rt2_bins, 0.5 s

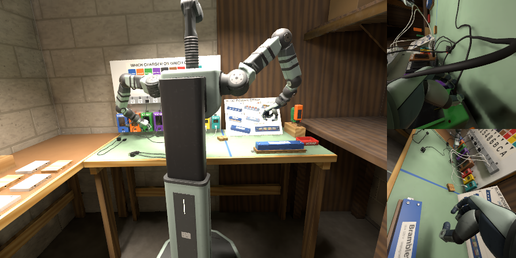R 333 -378 174, 0 0 -100, 42 91 0, 14, tips 14 21 90, 14 58 91, 5 37 62, -9 33 55. L 404 518 66, 51 14 -85, -25 97 1, 24, tips 14 -21 104, 20 -58 106, 6 -57 105, -8 -35 49. Base. Camera -887 -302 447, 92 30 -25, 30 -95 -5

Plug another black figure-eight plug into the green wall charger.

0 128 128 128 128 128 128 210 128 128 128 128 128 128 128 128 128 128 128 128 123 127 127 131 115 128 178 128 128 128 128 129 127 128 128 128 128 128 131 128 128 128
